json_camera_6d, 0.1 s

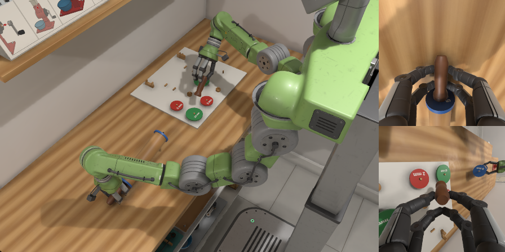R 44 -203 1595, -37 92 16, -48 -4 -87, 20, tips 18 -18 146, 18 19 146, -18 5 146, -18 -4 146. L -264 241 1324, 8 54 84, -83 -43 36, 20, tips 18 16 146, 18 -20 145, -18 -19 146, -18 15 145. Base. Camera 1171, 1 -67 -74
{"right": {"position": [0.044, -0.203, 1.595], "rotation": [0.795, 0.398, -0.458, -0.484, -0.040, -0.874], "gripper": 0.020, "thumb": [0.018, -0.018, 0.146], "index": [0.018, 0.019, 0.146], "middle": [-0.018, 0.005, 0.146], "ring": [-0.018, -0.004, 0.146]}, "left": {"position": [-0.264, 0.241, 1.324], "rotation": [-0.552, 0.722, -0.418, -0.830, -0.428, 0.357], "gripper": 0.020, "thumb": [0.018, 0.016, 0.146], "index": [0.018, -0.020, 0.145], "middle": [-0.018, -0.019, 0.146], "ring": [-0.018, 0.015, 0.145]}, "base": [0.000, 0.000, 0.000]}

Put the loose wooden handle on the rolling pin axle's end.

{"right": {"position": [0.013, -0.162, 1.564], "rotation": [0.794, 0.380, -0.475, -0.421, -0.221, -0.880], "gripper": 0.005, "thumb": [0.018, 0.005, 0.136], "index": [0.017, -0.014, 0.128], "middle": [-0.018, -0.026, 0.126], "ring": [-0.018, 0.026, 0.126]}, "left": {"position": [-0.262, 0.246, 1.331], "rotation": [-0.550, 0.728, -0.408, -0.830, -0.423, 0.364], "gripper": 0.005, "thumb": [0.018, -0.006, 0.134], "index": [0.018, 0.012, 0.130], "middle": [-0.018, 0.014, 0.129], "ring": [-0.018, -0.015, 0.129]}, "base": [0.000, 0.000, 0.000]}
